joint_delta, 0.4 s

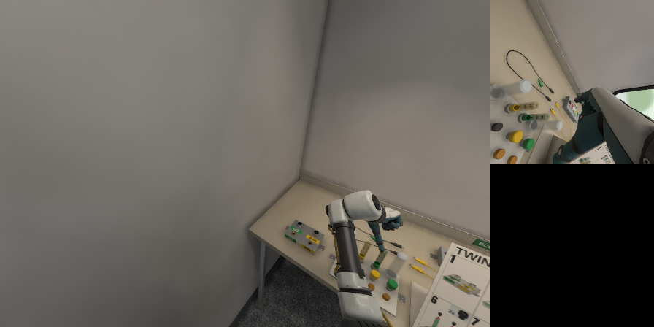R joints 38 5 76 -41 -87 15, 559 -403 207, -22 -47 -85, 82 -56 10, 72, tips 15 -12 123, 15 106 124, 6 43 75, -10 40 66, -21 38 60. Torso joints 439. Base. Camera 83 9 719, 86 12 -49, 14 -99 0

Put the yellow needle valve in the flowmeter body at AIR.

R523499481528430539500t500500500i500500500m500500500r500500500l500500499 B500500500
